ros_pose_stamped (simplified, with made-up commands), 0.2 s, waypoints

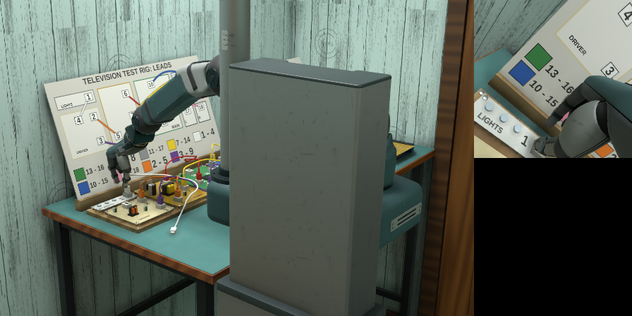R 175 781 72, 9 8 -99, 5 100 8, 9, tips 15 30 124, 15 64 125, 6 44 77. Base. Camera -927 -565 698, 73 61 -31, 65 -76 0
pose: {position: {x: 0.1753, y: 0.7812, z: 0.0724}, orientation: {x: 0.028, y: 0.998, z: 0.039, w: 0.046}}
gripper: {position: 0.0091}
thumb: {thumb_x: 0.0151, thumb_y: 0.0297, thumb_z: 0.1244}
index: {index_x: 0.0154, index_y: 0.0636, index_z: 0.1254}
middle: {middle_x: 0.0064, middle_y: 0.0439, middle_z: 0.0774}
base: {forward: 0.0000, left: 0.0000, turn_left: 0.000}

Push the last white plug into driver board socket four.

pose: {position: {x: 0.1664, y: 0.7810, z: 0.1234}, orientation: {x: 0.021, y: 0.999, z: 0.001, w: 0.041}}
gripper: {position: 0.0096}
thumb: {thumb_x: 0.0154, thumb_y: 0.0294, thumb_z: 0.1243}
index: {index_x: 0.0149, index_y: 0.0642, index_z: 0.1248}
middle: {middle_x: 0.0064, middle_y: 0.0440, middle_z: 0.0744}
base: {forward: -0.0001, left: 0.0000, turn_left: 0.000}
